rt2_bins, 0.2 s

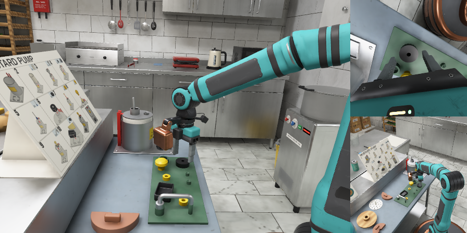R 301 -414 50, 0 0 -100, -35 94 0, 70. Camera 666 336 469, -38 -87 -31, -92 38 5

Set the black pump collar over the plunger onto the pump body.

0 128 128 118 128 128 128 93
